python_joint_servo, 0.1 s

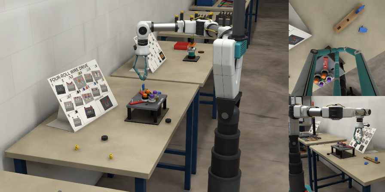R joints 89 52 -87 80 -92 90 -1, 592 -297 151, 0 1 -100, -88 -48 0, 0, tips 0 -5 199, 5 3 200, -5 3 200. Torso joints 367. Base. Camera -435 1847 927, 40 -85 -35, -90 -43 -1
arm.servo_j([1.551, 0.914, -1.521, 1.394, -1.602, 1.574, -0.023])
arm.gripper.move(0.000)
arm.move_thumb(0.000, -0.005, 0.199)
arm.move_index(0.005, 0.003, 0.200)
arm.move_middle(-0.005, 0.003, 0.200)
torso.move(0.367)
base.move(0.000, 0.000, 0.000)

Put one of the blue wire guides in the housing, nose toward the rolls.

arm.servo_j([1.542, 0.944, -1.521, 1.384, -1.603, 1.567, -0.106])
arm.gripper.move(0.019)
arm.move_thumb(0.000, -0.020, 0.199)
arm.move_index(0.016, 0.010, 0.200)
arm.move_middle(-0.015, 0.010, 0.200)
